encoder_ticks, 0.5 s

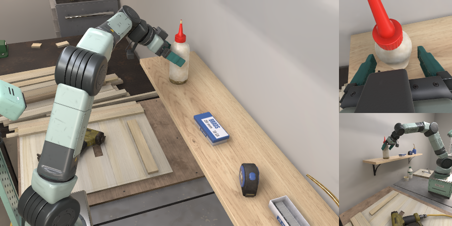R joints -31 23 28 78 -60 61 76, 482 353 537, 77 0 -64, 0 -100 0, 94. Camera 82 -649 1116, 28 74 -61, 94 -34 3
1692,2312,2372,2935,1370,2745,2911,94

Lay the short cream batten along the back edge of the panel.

1614,2242,2397,3008,1441,2857,3020,94
